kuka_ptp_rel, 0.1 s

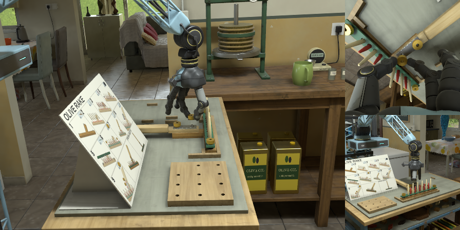R joints 15 59 29 86 -37 44 -107, 818 48 104, 1 -1 -100, -72 69 -1, 22, tips 0 -25 176, 30 95 176, 0 21 178, -30 108 170. Torso joints 676. Base. Camera 835 -1228 565, -6 94 -34, 100 5 -5

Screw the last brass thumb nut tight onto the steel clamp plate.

PTP_REL {A1 0.04, A2 0.00, A3 -0.07, A4 0.16, A5 -0.05, A6 -0.21, A7 0.03}
GRIP(7.7)
